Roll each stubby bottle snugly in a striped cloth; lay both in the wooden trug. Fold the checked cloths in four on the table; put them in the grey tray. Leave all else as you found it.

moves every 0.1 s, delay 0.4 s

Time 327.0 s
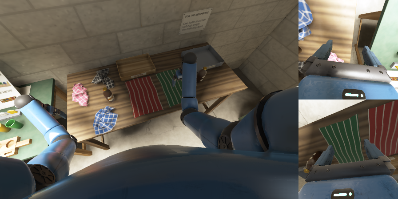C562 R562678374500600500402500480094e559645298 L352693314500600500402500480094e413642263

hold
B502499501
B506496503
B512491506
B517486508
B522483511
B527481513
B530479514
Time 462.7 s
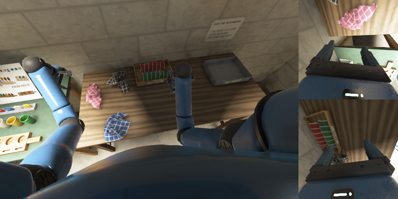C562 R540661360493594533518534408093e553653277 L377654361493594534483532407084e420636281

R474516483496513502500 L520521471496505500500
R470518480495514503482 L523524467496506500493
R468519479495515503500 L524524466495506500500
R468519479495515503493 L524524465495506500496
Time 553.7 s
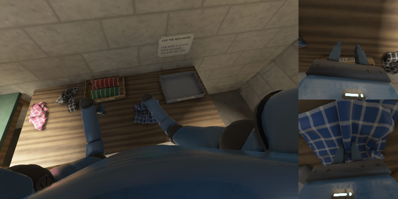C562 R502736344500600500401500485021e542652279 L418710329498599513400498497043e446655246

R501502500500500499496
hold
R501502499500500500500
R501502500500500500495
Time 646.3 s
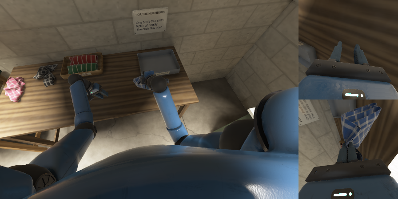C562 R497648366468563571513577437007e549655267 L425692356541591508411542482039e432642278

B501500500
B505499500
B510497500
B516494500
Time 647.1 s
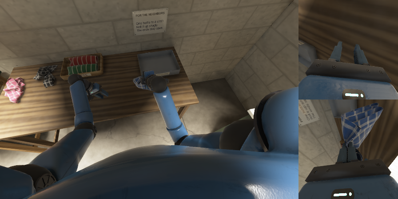C562 R497648366468563571513577437007e550655267 L425691357541591509411542483039e432642278

B532489500
B533490500
B531490500
B529491500
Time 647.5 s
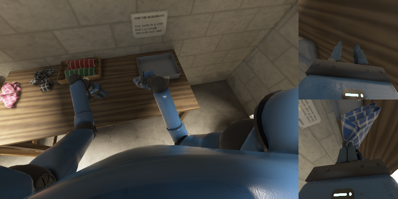C562 R497648366468563571513577437007e549655265 L425692356541591508411542482039e432642276

B526492500
B522493500
B517494500
B512496500
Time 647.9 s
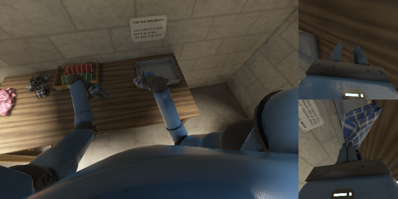C562 R497648366468563571513577437007e549655265 L425692356541591508411542482039e432642276

B506498500
hold
hold
hold
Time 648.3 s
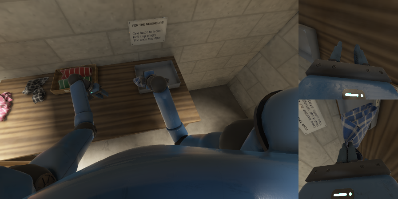C562 R497648366468563570513577437007e549655265 L425692356541591508411542482039e432642276

R502499503
R506500509
R511501516
R515500521
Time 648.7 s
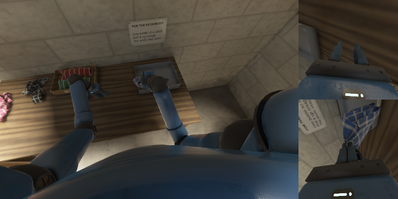C562 R497648366468563571513577437007e549655267 L425692357541591509411542482039e432642278

R518499525
R521499528
R522499530
R522499531
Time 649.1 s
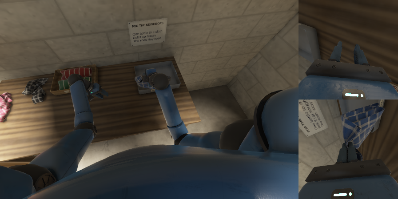C562 R501648371468563571513577437007e549655269 L425692356541591508411542482039e432642278

R522500531
R522500530
R522499530
R522498530
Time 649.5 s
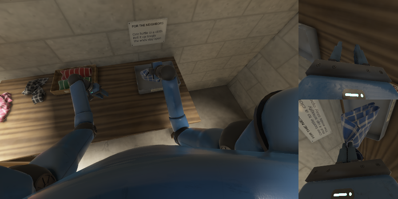C562 R510648384468563570513577437007e549653277 L425692357541591509411542482039e432642278

R521499530
R519500530
R517501531
R515501531499500499500
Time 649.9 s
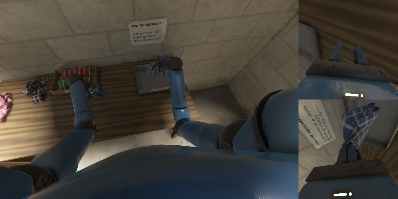C562 R520648398467563570513577437007e551650286 L425692356541591509411542482039e432642278

R513501531
R512501531499501500500
R512502531
R512502531499500499500
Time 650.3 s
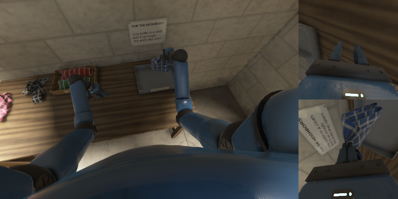C562 R528648412468563570513576437007e553646297 L425692356541591509411542482039e432642278

R511503530
R509505527499500500500
R507511521
R505515515499500499500
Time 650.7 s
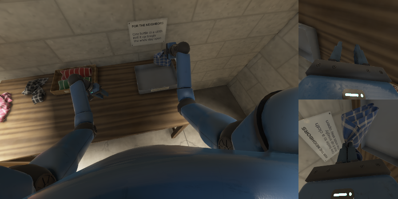C562 R533649426468565569513575436007e555638308 L425692356541591509411542482039e432642278

R502520509498500499500
R500524505
R500525502499501500500
R500524499498501500500
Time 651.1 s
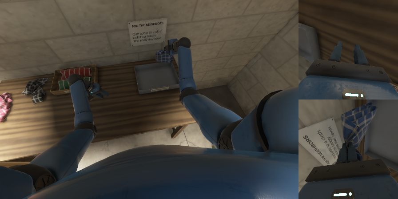C562 R537653437468566568514574434007e556630318 L425692356541591508411542482039e432642278

R500522495
R501520493499500499500
R502519490
R502517489499500500500
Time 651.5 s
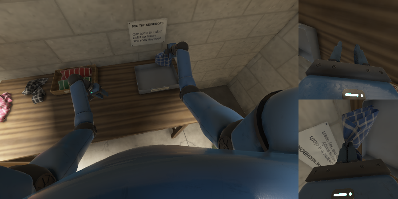C562 R537664440469568567514572432007e556627321 L425692356541591508411542482039e432642278

R503517488
R503516487499500500500
R503517486
R503516485499500500500
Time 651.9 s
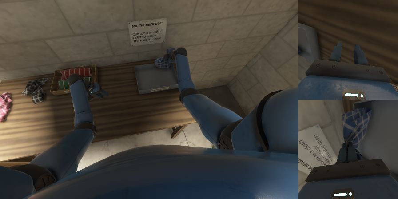C562 R537673436470569565514571431007e556630318 L425692356541591508411542482039e432642278

R503515485
R503515485499500499500
R503514485
R503515484498500500500
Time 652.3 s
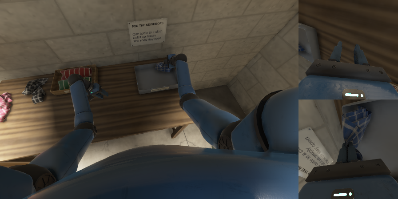C562 R539681430469570564514570430007e557634313 L425692356541591508411542482039e432642278

R503515484
R503514484498500500500
R504514484
R504514485499500499500
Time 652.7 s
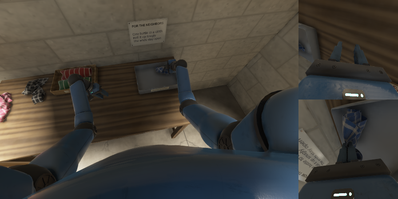C562 R540687424470571563514569429007e557639307 L425692356541591508411542482039e432642278

R503513485
R502512485499499500500
R502511486
R502509488499500500500
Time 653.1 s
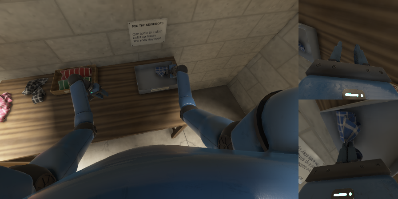C562 R542694417470573562514567427007e558643302 L425692356541591508411542482039e432642278

R502506492
R501504495499500500500
hold
hold
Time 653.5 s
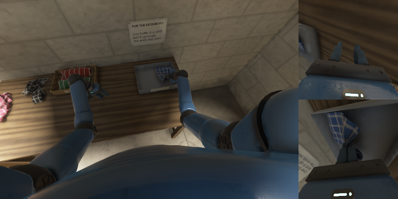C562 R543700410470574561515566427007e558646296 L425692356541591508411542482039e432642278

hold
R500502498499500499500
R500505496499501499500
R500508494498501498500
R500510492497502497500
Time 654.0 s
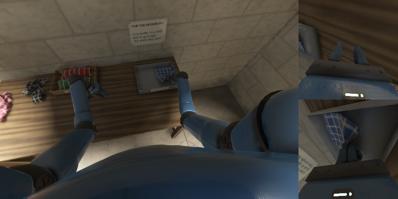C562 R543701409470574560515566426007e558647294 L425692356541591508411542482039e432642278

R499511491497502497500
R499510492498501498506
R500506496498501499500
R500502500499501499511
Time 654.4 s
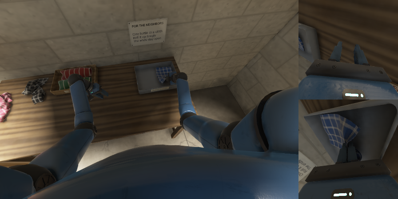C562 R543704407473576558516563424007e558647293 L425692356541591508411542482039e432642278

R499499502
R499498502500500500521
R499497503
R500497503499500500523
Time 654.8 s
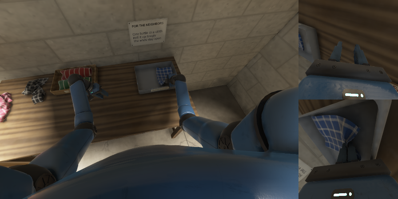C562 R543707404476579557516561422007e557648292 L425692356541591508411542482039e432642278

R500495500
R501493498
R502490495
R503488493
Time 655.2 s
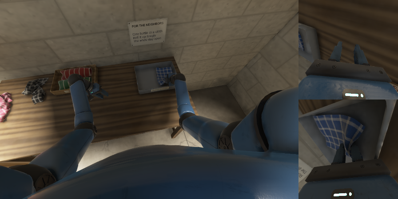C562 R543707406476579557516561422029e557648293 L425692356541591508411542482039e432642278

R504487492
R503486492
R501483493
R500479494
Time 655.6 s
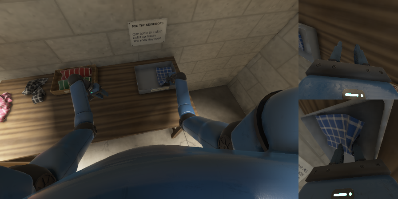C562 R543703404476579556516560422032e557648292 L425692356541591508411542482039e432642278

R499476495
R499474495
R499473495
R498475496
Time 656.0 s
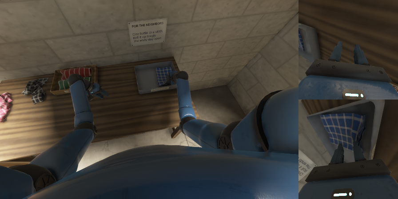C562 R544696401476579556516560422032e557650288 L425692356541591508411542482039e432642278

R498480497
R499487498
R499494499
R500498500
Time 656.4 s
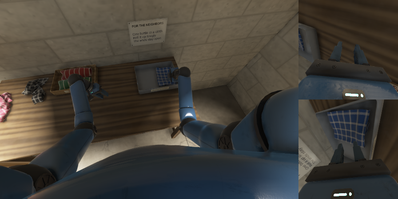C562 R544684399476579556516560422032e557650287 L425692356541591508411542482039e432642278

R500499500
hold
hold
R498499498500501500500 L500498500500502501500
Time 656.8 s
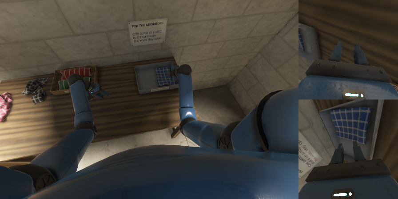C562 R543680398476579556516560422032e557650287 L425692356541591508411542482039e432642278

R495498496499503501500 L500496501501504502500
R490496492498506503500 L500494502502507503500
R485494489498509504500 L500492502503511504500
R481493486497511505500 L500489503504514506500
R479492484496513506500 L499488503505515507500
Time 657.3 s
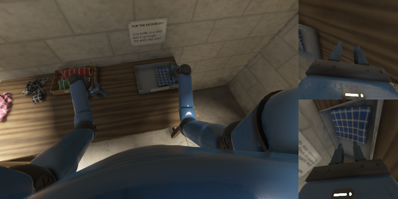C562 R542679397477579556514560421032e557650287 L425691357541591508410541484039e432642278

R478491483496513506500 L500487504505516506500
R478492483496513506503 L500487504504516506500
R478492484495513506500 L500487504504516507500
R478492484495513506500 L500488504504516507500
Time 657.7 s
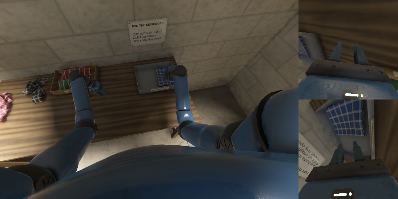C562 R535677392480580556499557418032e555652283 L425687358535594506406535503039e433641280

R478492483496513506500 L500488504504516507500
R478492483496513506500 L499487504505516507500
R478492483496513506500 L500487504505516507500
R478491483496513506500 L500487505504516507500
